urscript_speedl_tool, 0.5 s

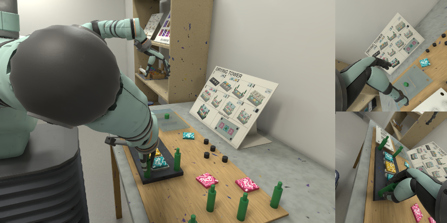R -51 386 527, -5 100 2, 27 -1 96, 13, tips 13 26 105, 20 52 105, 6 53 105. L -39 183 889, 0 100 0, -93 0 -37, 81, tips 13 10 103, 20 -89 104, 6 -89 105. Base. Camera 450, 1 37 93, 100 -3 0

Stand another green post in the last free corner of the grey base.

speedl(in_tool([0.000, 0.000, -0.008, 0.00, 0.00, 0.00]), a=5) # right
rq_move(204) # right
set_thumb([-0.002, -0.017, 0.005]) # right
set_index([0.001, 0.009, 0.002]) # right
set_middle([0.000, 0.009, 0.004]) # right
speedl(in_tool([-0.135, 0.065, 0.130, 0.01, 0.00, -0.05]), a=5) # left
rq_move(8) # left
set_thumb([0.000, -0.003, 0.000]) # left
set_index([0.000, 0.001, 0.000]) # left
set_middle([0.000, 0.002, 0.000]) # left
set_base([0.000, 0.000, 0.000])
